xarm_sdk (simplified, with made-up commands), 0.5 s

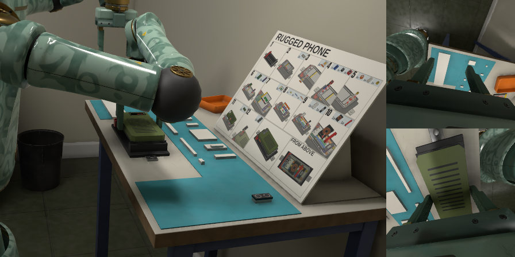R 435 -47 41, 0 1 -100, -100 -1 0, 82. L 437 288 141, 0 0 -100, 100 2 0, 69. Base. Camera 167 -1055 403, 35 88 -33, 94 -34 10
right.set_servo_cartesian([434.9, -47.1, 41.5, -179.9, 0.4, -89.2])
right.set_gripper_position(634)
left.set_servo_cartesian([436.6, 288.4, 141.4, 179.8, 0.0, 91.2])
left.set_gripper_position(533)
base.move(0.0, 0.0, 0.0)

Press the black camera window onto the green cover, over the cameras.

right.set_servo_cartesian([450.5, -80.0, 70.7, -179.8, 0.4, -89.1])
right.set_gripper_position(402)
left.set_servo_cartesian([436.0, 288.5, 141.7, 179.8, 0.0, 91.2])
base.move(-0.1, -0.1, 0.0)
